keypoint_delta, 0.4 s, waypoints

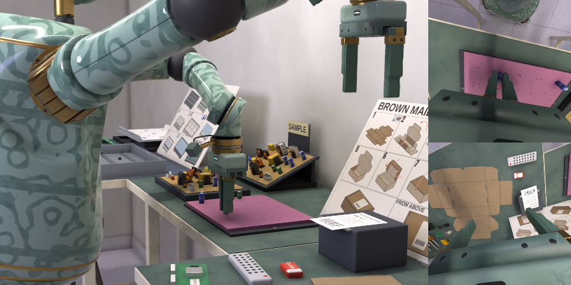R 229 51 938, 0 100 0, -28 0 96, 110. L 26 333 1348, 0 100 1, -36 -1 93, 11. Base. Camera 374, 0 14 99, 100 0 0

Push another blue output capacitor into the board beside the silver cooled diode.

R500500500 L505471546510501490483501508 B500500500
